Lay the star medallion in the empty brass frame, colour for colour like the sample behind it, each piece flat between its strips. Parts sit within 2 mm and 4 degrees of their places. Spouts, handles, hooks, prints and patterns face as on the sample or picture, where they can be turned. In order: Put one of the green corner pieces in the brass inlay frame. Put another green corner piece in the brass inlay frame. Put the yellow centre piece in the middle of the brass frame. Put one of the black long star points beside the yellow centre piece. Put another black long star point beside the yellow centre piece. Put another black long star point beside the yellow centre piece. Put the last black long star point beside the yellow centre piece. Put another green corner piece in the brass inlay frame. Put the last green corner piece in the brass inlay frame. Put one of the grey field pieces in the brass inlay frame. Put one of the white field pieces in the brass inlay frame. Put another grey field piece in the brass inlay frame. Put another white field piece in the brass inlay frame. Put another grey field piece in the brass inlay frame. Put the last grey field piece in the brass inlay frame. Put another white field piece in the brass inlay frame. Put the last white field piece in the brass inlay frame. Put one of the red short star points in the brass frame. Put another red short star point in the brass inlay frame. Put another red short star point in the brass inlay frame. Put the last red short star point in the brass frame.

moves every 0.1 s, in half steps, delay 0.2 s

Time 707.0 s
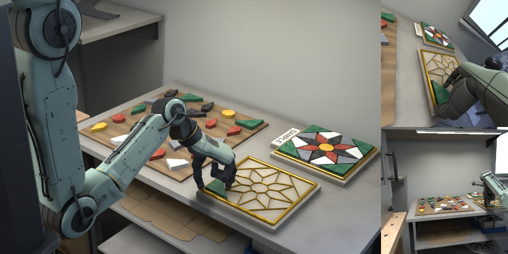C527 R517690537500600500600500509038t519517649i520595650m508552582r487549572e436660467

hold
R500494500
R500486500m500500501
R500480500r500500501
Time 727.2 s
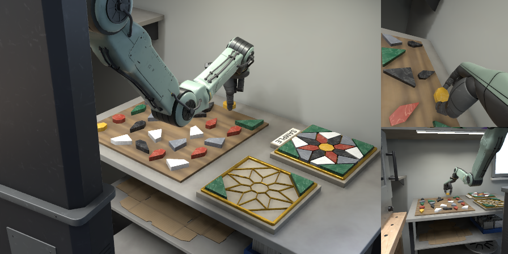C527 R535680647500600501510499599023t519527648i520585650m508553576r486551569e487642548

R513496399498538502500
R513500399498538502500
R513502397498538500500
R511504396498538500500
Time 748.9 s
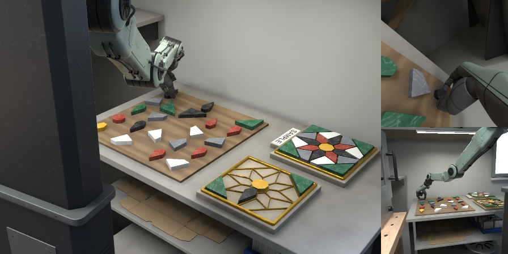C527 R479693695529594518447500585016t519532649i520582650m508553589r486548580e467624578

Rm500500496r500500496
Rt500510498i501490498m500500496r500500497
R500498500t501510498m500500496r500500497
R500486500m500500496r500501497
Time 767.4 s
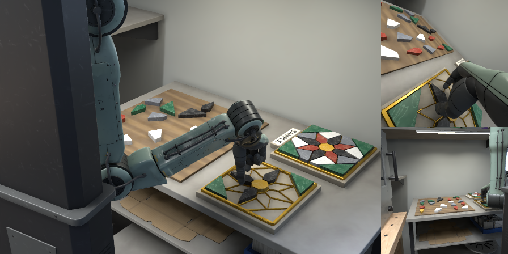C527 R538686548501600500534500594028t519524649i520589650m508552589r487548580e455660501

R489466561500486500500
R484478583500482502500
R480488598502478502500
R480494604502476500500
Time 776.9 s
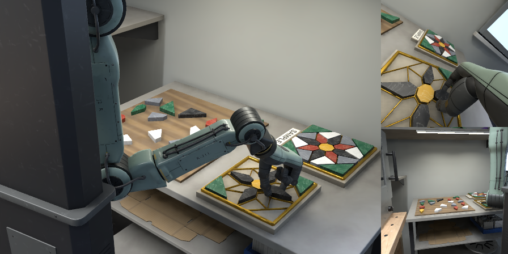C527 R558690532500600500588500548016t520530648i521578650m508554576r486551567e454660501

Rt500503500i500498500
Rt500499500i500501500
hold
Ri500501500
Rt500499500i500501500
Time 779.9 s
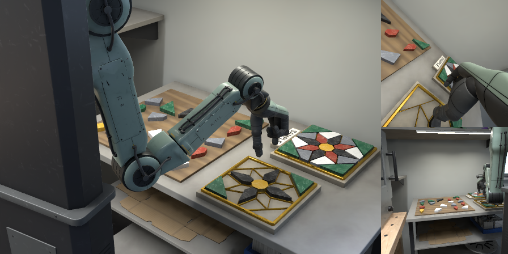C527 R555677575512599491555500584043t520513649i520598650m508553590r487548580e470658511

R493500600498468491500
R492502598498468491500
R492504598498468489500
R492508598500468490500
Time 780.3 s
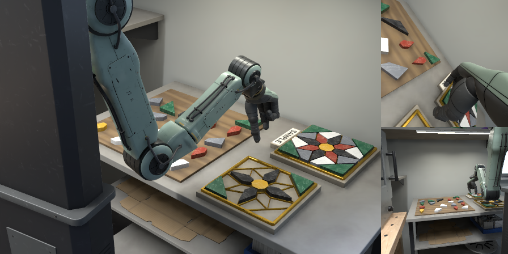C527 R554677594520598492536501593043t520513649i520598650m508553590r487548580e476656520

R492514598500468492500
R492522598500466492500
R493528592502468490500
R495530582504472491500
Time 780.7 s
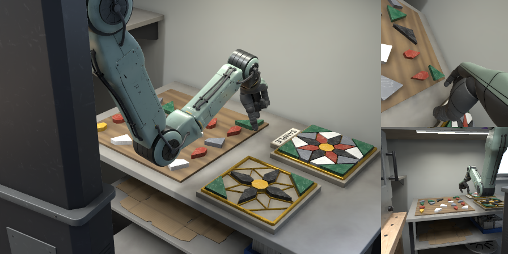C527 R552680616528596495512501599043t520513649i520598650m508553590r487548580e481652530

R496528566503478493500
R496526552503482494500
R498520534503488496500
R499514518502494498500
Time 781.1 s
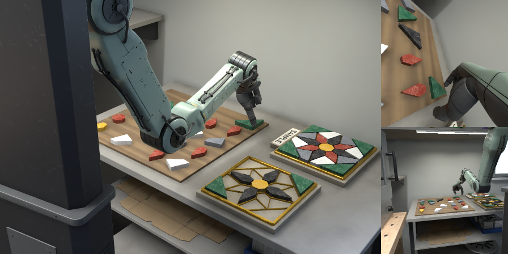C527 R551686632534594502494500600043t520513649i520598650m508553590r487548580e484648537

R501506506
R502502500
R500502498500500500500
hold
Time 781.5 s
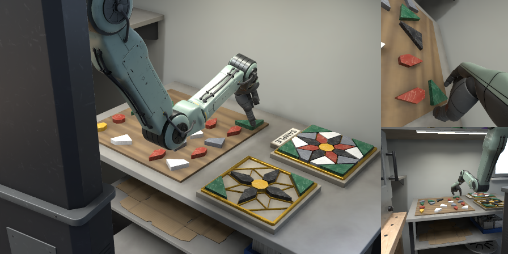C527 R551688634534594503491500600043t520513649i520598650m508553590r487548580e484648538

R500500500
hold
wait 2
R500512500t500504500i500497500
R500524500500498500500t500505500i500495500
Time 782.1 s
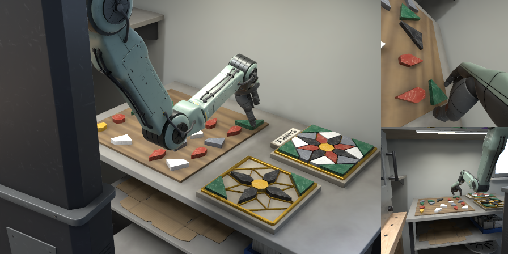C527 R551688634534594503491500600043t520513649i520598650m508553590r487548580e484648538

R500526500
R500518500t500504500i500495500
R500510500t500504500i500494500
R500504500
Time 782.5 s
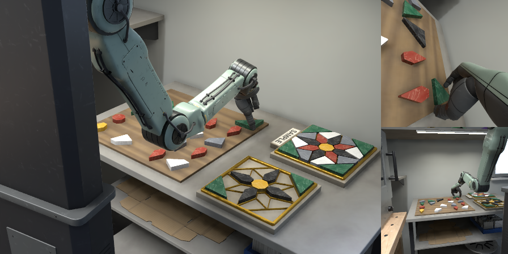C527 R551693634534594503490500600035t520518649i520593650m508553590r487548580e484648538

Rt500504500i500494500
Rt500501500i500497500
Rt500505499i500494499m500500498r500500498
Rt500509499i501491498m500499496r500500496
Rt500510499i501490498
Rt501512498i502489498m500500496r500500496
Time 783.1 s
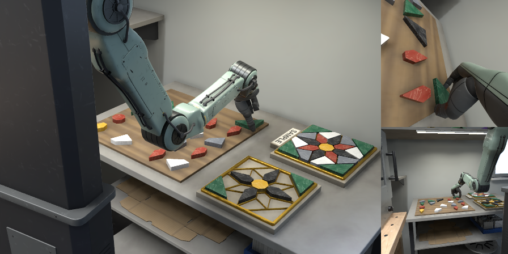C527 R551693634534594503490500600030t520521649i519588650m508552588r487549578e484648537

R500498500i501489498m500500496r500500497
Rm500500496r500500497
Rt501511499m500500496r500501497
hold
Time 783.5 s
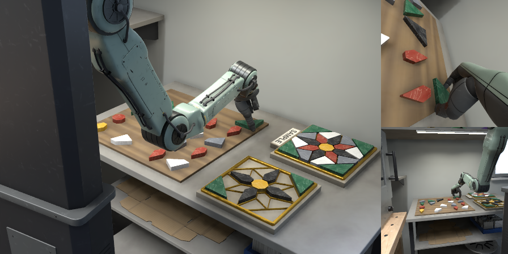C527 R551693634534594503490500600029t520521648i520588650m508552583r487549574e484648537

Rm500500496r500501497
R500498500
Rm500501497r500501497
R500498500
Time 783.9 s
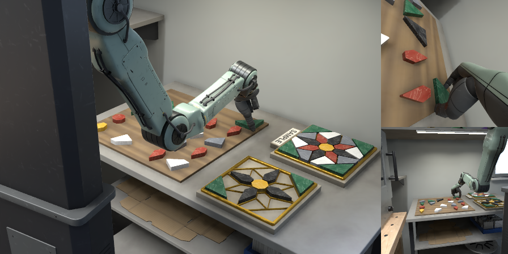C527 R551693634534594503490500600029t520521649i519588650m508552578r486550570e484648537

hold
Rm500501499r500501499
R500490500
R500478500
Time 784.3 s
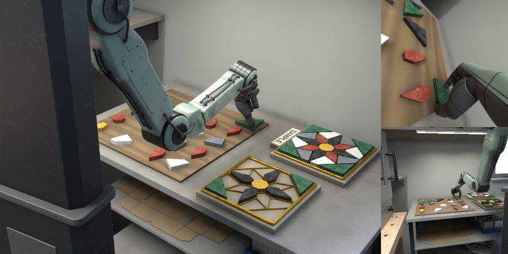C527 R551693634534594503490500600030t520521649i519588650m508553576r486551568e484648538

R500462498
R500450492
R499448475
R499456451
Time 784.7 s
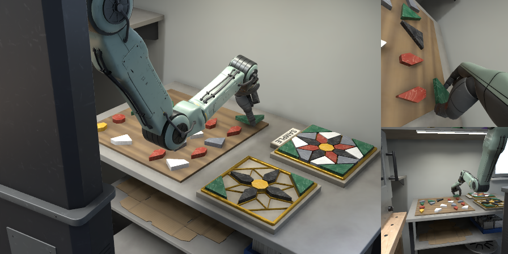C527 R551684633534594504490500600030t520521649i519588650m508554576r486551568e485648538

R499468429
R499480410
R498492402
R498498400
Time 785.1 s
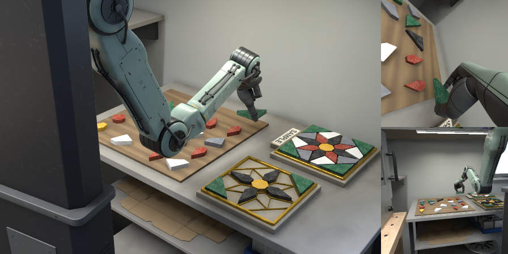C527 R551677616535594504490499600030t520521649i519588650m508554576r486551568e482652530

R498502400
R501502398
R501502398
R499502398
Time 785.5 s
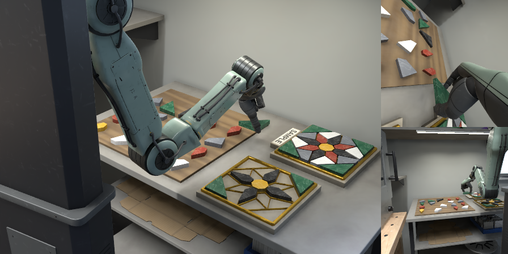C527 R551677594535594504490499600030t520521649i519588650m508554576r486551568e476656518

R499502398
R499502398
R498502400
R498502400
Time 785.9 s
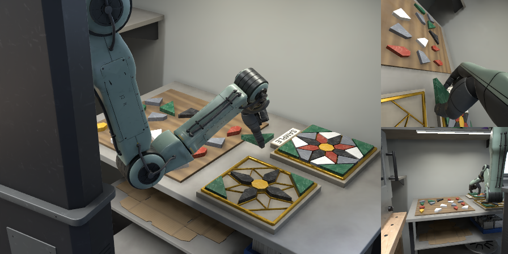C527 R551677575534594504490499600030t520521649i519588650m508554576r486551568e469659508

R501502398
R501502398
R499504398
R499504398
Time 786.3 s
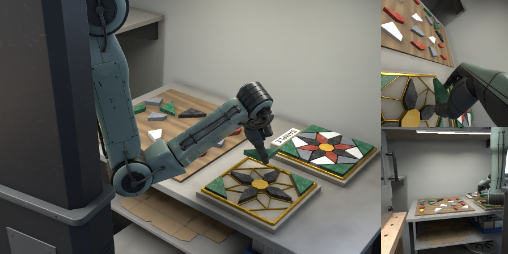C527 R551677553534594504490499600030t520521649i519588650m508554576r486551568e463660503

R499508398
R501514398
R500520402
R499522410t500511498
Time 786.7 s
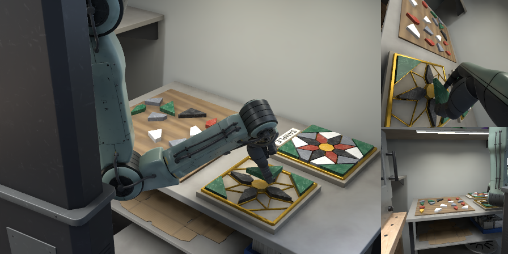C527 R551680527535594504490499600030t520521649i519588650m508554576r486551568e461660501

R498522422
R500520437
R500516455
R501510472
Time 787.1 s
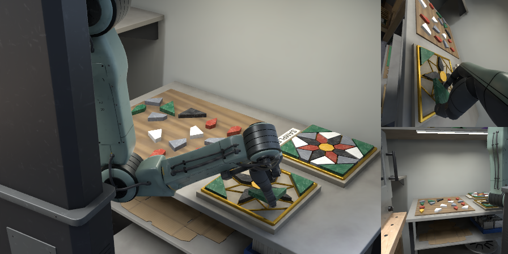C527 R550684513535594504490499600030t520521649i519588650m508554576r486551568e461660499

R501506486
hold
hold
R500500500
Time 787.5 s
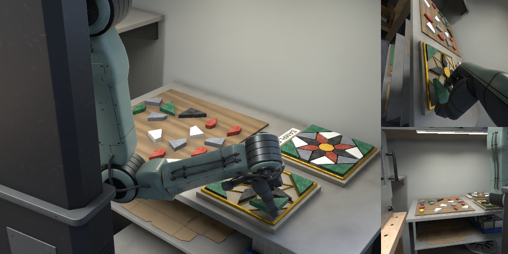C527 R550685509534594504490500600030t520521648i519588650m508554576r486551568e461660499

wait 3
R498506498
R498512498
R498516498500502500500
R498516498
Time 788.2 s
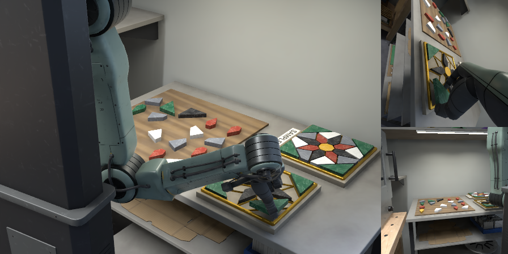C527 R550687509534594503491500600030t520521648i519588650m508554576r486551568e461660499

R498512500
R500508500
R500504500
R500502500
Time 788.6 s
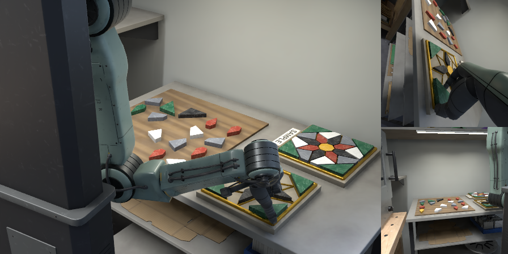C527 R550690509534594503491500600030t519522648i519588650m508554576r486551568e460660499

hold
hold
R500500500t500508499i501491499
Rt500503500i500497500
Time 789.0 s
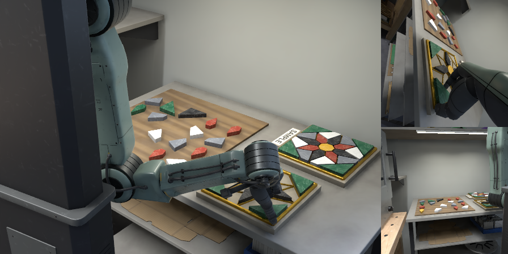C527 R550690509534594503491500600030t519522648i519588650m508554576r486551568e459660499

Rt500499500i500501500
hold
Rt500499500i500501500
Rt500499500
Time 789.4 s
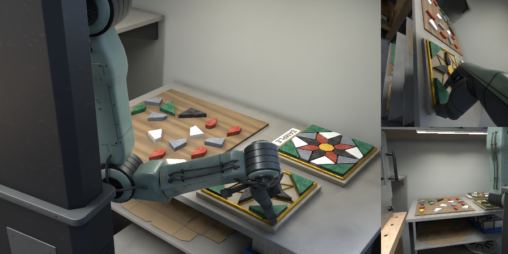C527 R550690509534594503491500600032t519520648i519590650m508554576r486551568e459660499

Rt500497500i500503500
Rt500493500i500507500m500499504r500499503
Rt500493500i500508500m500499507r500498507
Rt500496500m500500507r500497508
Rm500500507r500498508
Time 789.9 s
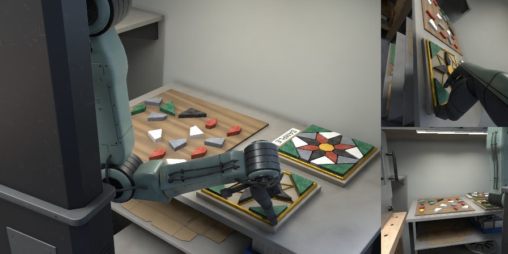C527 R550690508534594503491500600040t519515648i519596650m508553579r487550571e459660499

Rm500500506
Rm500499505r500500503
Rm500500503
R500496500r500500501
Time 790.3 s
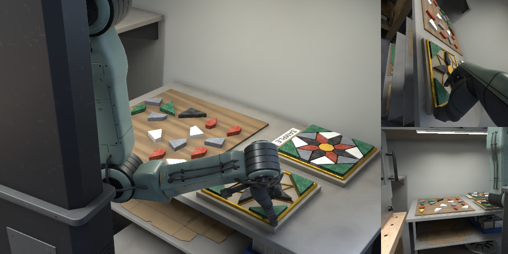C527 R550690508534594503491500600043t519513648i519598650m508552588r487548579e459660499

R500486500
R498474502m500500501
R497464506500498500500
R495456513500496500500
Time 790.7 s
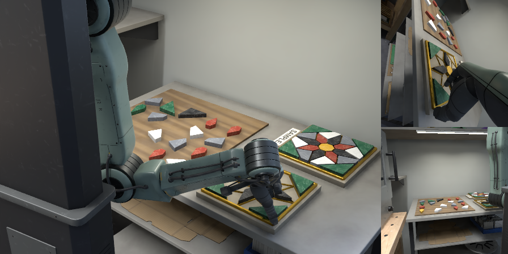C527 R550686509534594503491500600043t519513648i519598650m508553589r487548579e460660499

R486460530500490500500
R476468552500484500500
R466478573500480500500
R460488584500474500500
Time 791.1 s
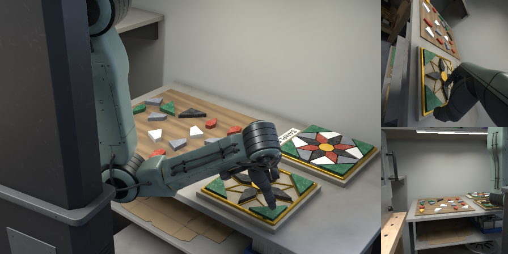C527 R547678515534594505484500599043t519513648i519598650m508553590r487548579e461660499

R459496590502472500500
R458500592502474502500
R459500590502474502500
R459500590502472500500
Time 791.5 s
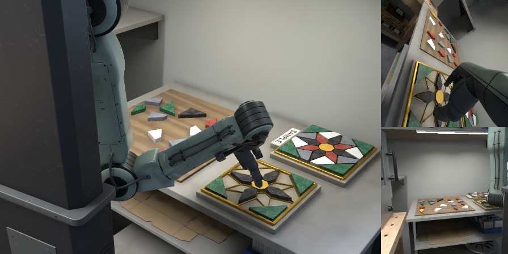C527 R538677535532594511465501594043t519513648i519598650m508553590r487548579e458660501

R458500592502472500500
R458500592504474501500
R461500590504474501500
R461500590502472500500
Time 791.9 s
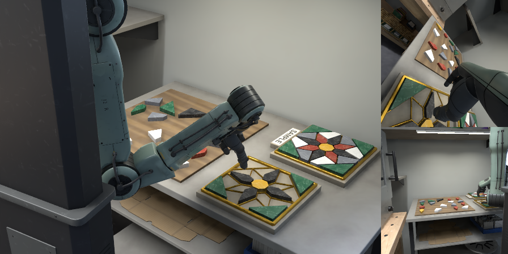C527 R528677556529594517447501585043t519513648i519598650m508553590r487548579e458660502

R460500592502472500500
R460500592502472500500
R459500590504472501500
R459500590504474503500
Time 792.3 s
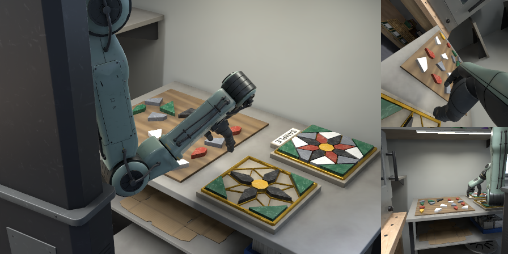C527 R519677576525594523430501572043t519513648i519598650m508553590r487548579e463659506

R460500592502474502500
R460500594502472500500
R460502592502472500500
R460500592502474500500
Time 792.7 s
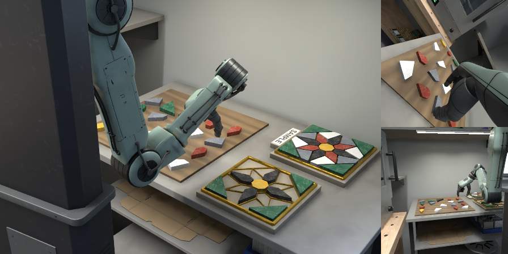C527 R509677596520594528417501556043t519513648i519598650m508553590r487548579e469658515

R460500592502474500500
R460500592502472500500
R460500592502472502500
R462500593502474502500
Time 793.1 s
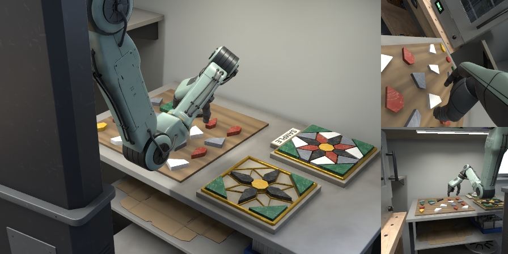C527 R500677616514594531407501538043t519513648i519598650m508553590r487548579e474654529

R462502593502474500500
R460506594502474500500
R460514592502474500500
R463520589502474500500
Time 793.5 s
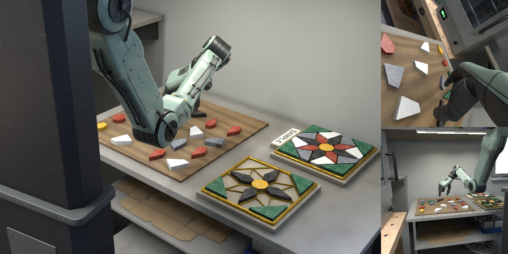C527 R491678637506594533402500518043t519513648i519598650m508553590r487548579e478646546

R466524581502478500500
R470526572502480500500
R474526562502482500500
R478524553502484498500
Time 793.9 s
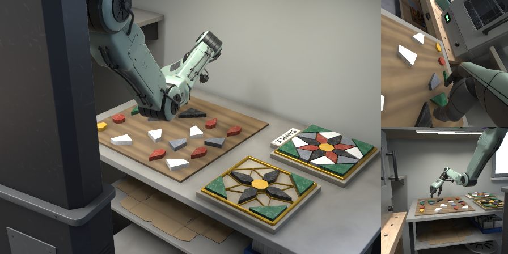C527 R482683655500594533400500500043t519513648i519598650m508553590r487548579e479635562

R484520540502488498500
R492514523502494500500
R496508511
hold
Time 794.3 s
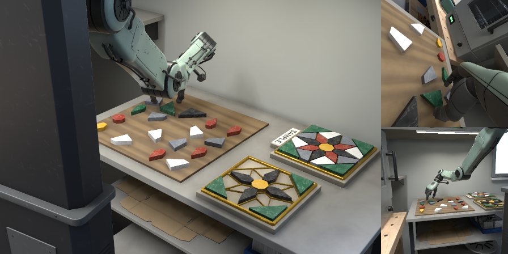C527 R478687664497594534400500491043t519513648i519598650m508553590r487548579e480627572

hold
hold
hold
hold
hold
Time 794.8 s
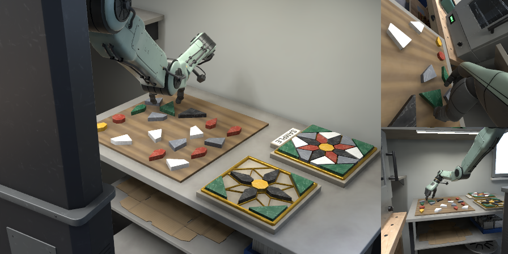C527 R478688664497594534400500491043t519513648i519598650m508553590r487548579e480626572

hold
R500502500
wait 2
R500502498t500501500
R502512498t500504500i500496500
R502522498500498500500t500506500i500495500
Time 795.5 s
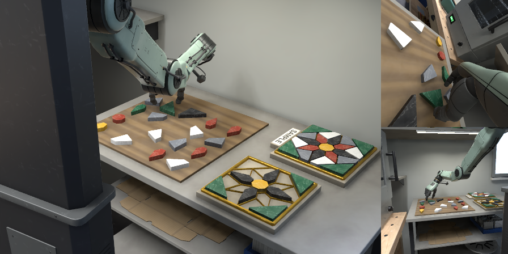C527 R478688664497594534400500491043t519513648i519598650m508553590r487548579e480626572

R500524498
R500520498t500504500i500495500
R500510500t500504500i500494500
R500502500i500494500
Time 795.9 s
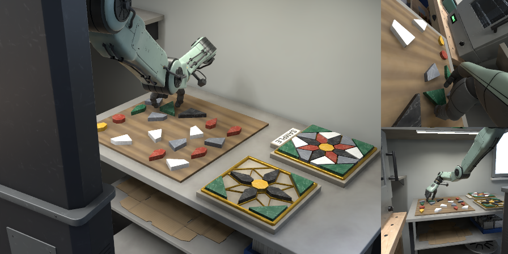C527 R479693664497594534400500490034t519519648i519593650m508553590r487548579e480625573

Rt500503500i500494500
Rt501501500i501497499
Rt501505500i501494499m500500498r500500498
Rt501510499i501491498m500499496r500500496
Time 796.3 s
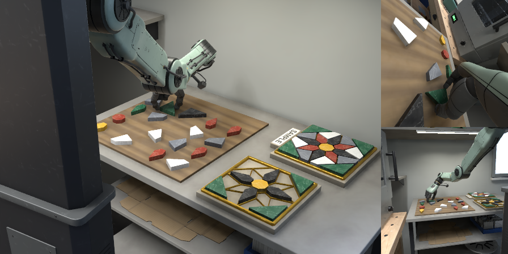C527 R479693664497594534400500490031t519521649i519589650m508553590r487548579e480625573

Ri501490499
Rt501511498i501489498m500500496r500500496
Rm500500496r500500497
Rm500500496r500500497
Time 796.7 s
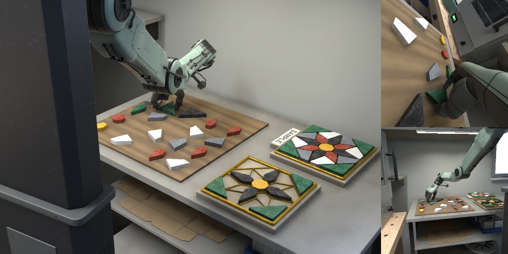C527 R479693664497594534400500490029t519522649i519588650m508552586r487548576e480625573

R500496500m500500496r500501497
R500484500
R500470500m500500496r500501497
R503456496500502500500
